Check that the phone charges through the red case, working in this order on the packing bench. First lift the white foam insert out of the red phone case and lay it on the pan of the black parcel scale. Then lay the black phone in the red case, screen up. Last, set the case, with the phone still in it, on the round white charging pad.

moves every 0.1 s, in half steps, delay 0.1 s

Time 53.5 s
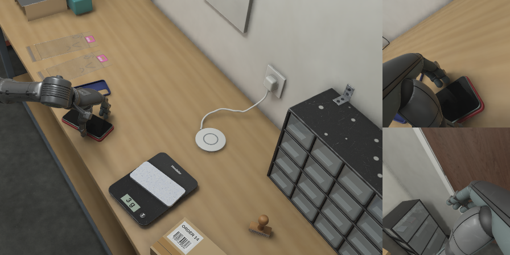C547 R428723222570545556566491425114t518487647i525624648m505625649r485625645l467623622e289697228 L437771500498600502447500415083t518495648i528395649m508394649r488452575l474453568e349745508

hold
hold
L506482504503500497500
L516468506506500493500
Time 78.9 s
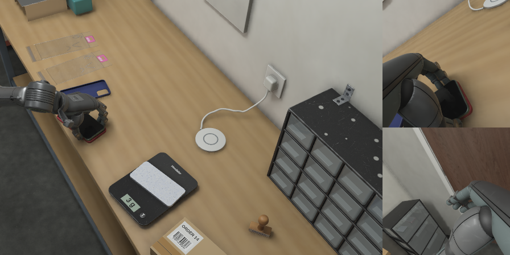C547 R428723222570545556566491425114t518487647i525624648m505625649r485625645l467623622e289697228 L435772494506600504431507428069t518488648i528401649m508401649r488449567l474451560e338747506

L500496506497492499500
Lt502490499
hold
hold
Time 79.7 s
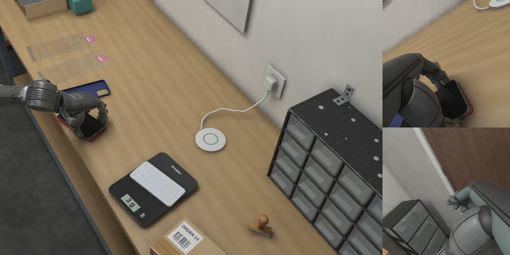C547 R428722222570545556566491425114t518487647i525624648m505625649r485625645l467623622e289697228 L436771495506600504434506425069t519488648i528401649m508401649r488449567l474451560e340747506

L499502503t500497500i500501500m500501500
L499502503502500499500t500501500i500499500m500499500
hold
Lt500501500i500499500m500499500
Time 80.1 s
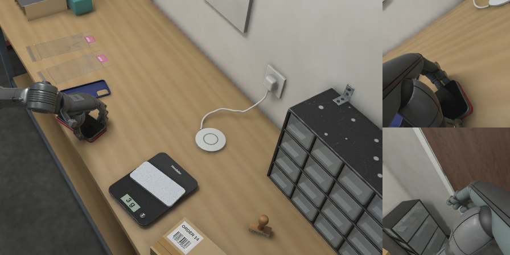C547 R428723222570545556566491425114t518487647i525624648m505625649r485625645l467623622e289697228 L436772495505600505434507425071t519489648i528400649m508401649r488449567l474451560e340748504

Lt500501500i500499500m500499500
Lt500503500i500497500m500497500
Lt499507500i500494500m500494500r500501502l501502502
Lt499509500i500492500m500492500r500501504l500501504
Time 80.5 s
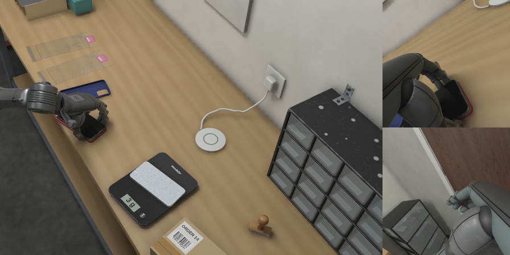C547 R428723222570545556566491425114t518487647i525624648m505625649r485625645l467623622e289697228 L436772495505600506434507425075t519491648i528398649m508399649r488449567l474451560e340748504

Lt499506500i500495500r500501504l501503505
Lt500502500r500502508l501501506
hold
L499500503498498501500t500499500r500501505l500499503
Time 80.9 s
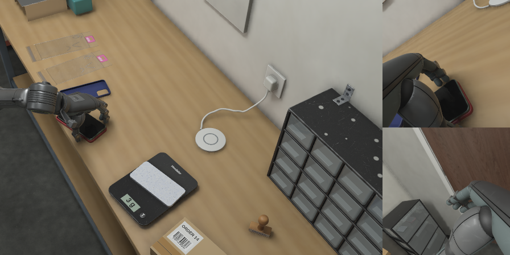C547 R428723222570545556566491425114t518487647i525624648m505625649r485625645l467623622e289697228 L436772495505600506434508425090t518499648i528391649m508391649r488451573l474454566e339748504

L498500505493496505500l500500502
L498500510489494509500r500500502l500500502
L497502512486494513500
L495502515484494513500l501500501
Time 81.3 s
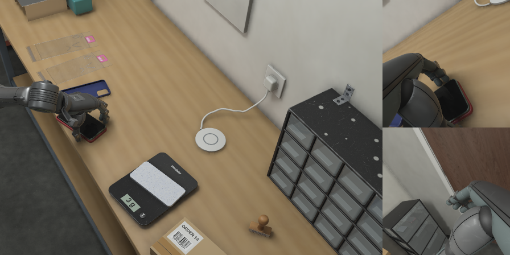C547 R428723222570545556566491425114t518487647i525624648m505625649r485625645l467623622e289697228 L436772495503600503435504424089t518498648i528391649m508391649r488452578l474453570e341747506

hold
L498498505493498505500
hold
L498498501
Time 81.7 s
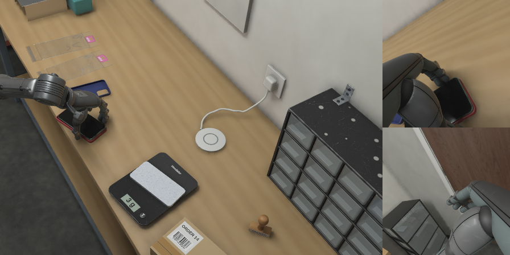C547 R428722222570545556566491425114t518487647i525624648m505625649r485625645l467623622e289697228 L435773497497600496438495422089t518498648i528391649m508391649r488452579l475453571e344743512

hold
hold
L499500503502498499500t500497500i500503500m500503500
L499500503502496499500t500494500i500502500m499502500r500500499l500500499
Lt500498500l500501500
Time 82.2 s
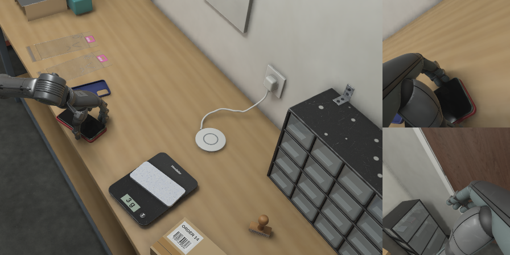C547 R428722222570545556566491425114t518487647i525624648m505625649r485625645l467623622e289697228 L435773497497600496438495422086t518496648i528393649m508392649r488452579l475453571e344743512

Lt500497500i500504500m500503500
L499500503t500495500i500505500m500505500l500500501
Li500505500m500505500
Lt499496500i500504500m500505500
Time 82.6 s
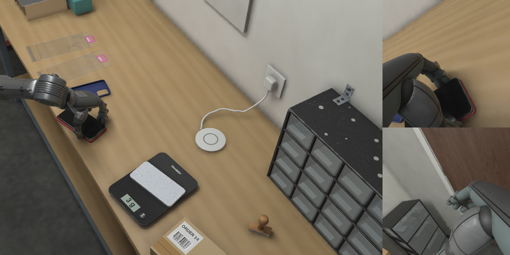C547 R428723222570545556566491425114t518487647i525624648m505625649r485625645l467623622e289697228 L435773497497600496439495421076t518491648i528397649m507396649r488452578l474454571e345743511

Lt500497500i500502500m500501500l501500499
Lt500492500i500503500m500502499r500499498l501499497
Lr500500496
Lt500494500m500502500l501500497
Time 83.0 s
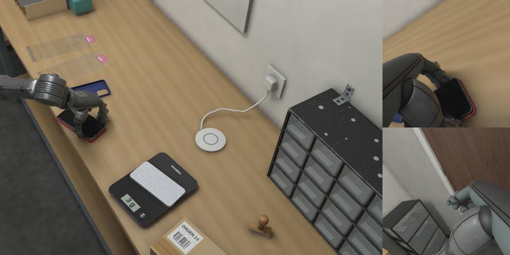C547 R428723222570545556566491425114t518487647i525624648m505625649r485625645l467623622e289697228 L435773497497600496439495421073t518488648i528399649m507398649r488452577l475453569e345743512

Lt500493500i500505500m500504500r500500497l500500497
Lt500492500r500500497l500500497
Lt500491500i499506500m500504500r500499497l500499497
Lt500492500i499505500r500499497l501499497
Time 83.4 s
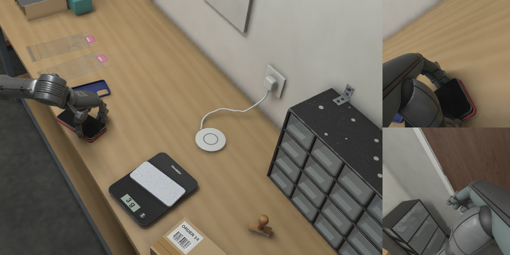C547 R428723222570545556566491425114t518487647i525624648m505625649r485625645l467623622e289697228 L435772497497600496439495421071t518488648i529399649m507399649r488452572l475453565e345743512

Lt500494500i500504500r500499497
Lt500497500i500502500m500502500r500500499l500500499
Lt500499500i501500500m500500499r500501502l500501502
Lt500501500i500499500m500499500
Lm500499500l500500501
